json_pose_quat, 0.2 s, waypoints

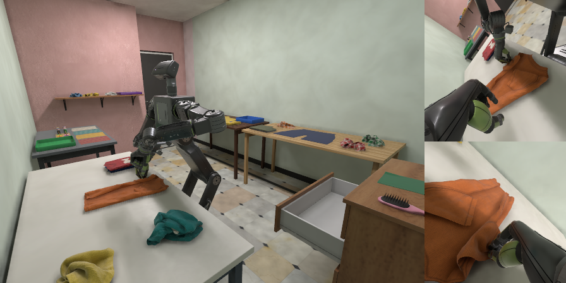R 267 6 797, 1 -1 -100, 100 9 1, 0, tips 15 37 125, 22 50 126, 5 50 126, -13 47 122, -28 49 109. L 353 278 955, 22 0 -98, 1 100 1, 13, tips 15 -27 124, 15 -67 125, 7 -43 74, -10 -40 66, -21 -39 59. Base. Camera 635 1254 1370, -57 -77 -27, -80 60 -2
{"right": {"position": [0.267, 0.006, 0.797], "rotation": [0.008, 0.673, 0.739, 0.000], "gripper": 0.000, "thumb": [0.015, 0.037, 0.125], "index": [0.022, 0.050, 0.126], "middle": [0.005, 0.050, 0.126], "ring": [-0.013, 0.047, 0.122], "little": [-0.028, 0.049, 0.109]}, "left": {"position": [0.353, 0.278, 0.955], "rotation": [0.110, 0.006, 0.994, 0.002], "gripper": 0.013, "thumb": [0.015, -0.027, 0.124], "index": [0.015, -0.067, 0.125], "middle": [0.007, -0.043, 0.074], "ring": [-0.010, -0.040, 0.066], "little": [-0.021, -0.039, 0.059]}, "base": [0.000, 0.000, 0.000]}

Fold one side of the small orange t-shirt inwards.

{"right": {"position": [0.268, 0.010, 0.816], "thumb": [0.021, 0.077, 0.102], "index": [0.018, 0.027, 0.114], "middle": [0.005, 0.038, 0.119], "little": [-0.028, 0.050, 0.109]}, "left": {"thumb": [0.015, -0.026, 0.124], "middle": [0.007, -0.043, 0.073], "ring": [-0.010, -0.041, 0.066]}}
